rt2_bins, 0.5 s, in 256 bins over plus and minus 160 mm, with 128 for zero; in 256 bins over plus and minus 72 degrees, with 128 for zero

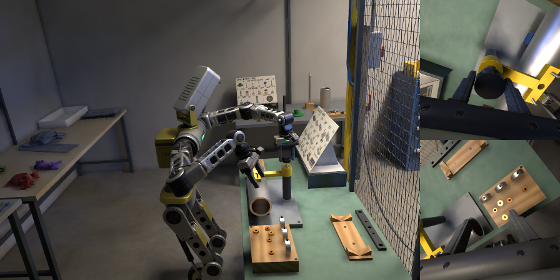R 392 -340 1099, 41 0 -91, -31 -94 -14, 68. L 528 -18 1046, 1 0 -100, -97 -23 -1, 51. Base. Camera 415 -1629 1775, -15 92 -35, 99 13 -10

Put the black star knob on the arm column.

0 128 128 128 128 128 128 97 127 128 112 128 128 128 168 128 128 128
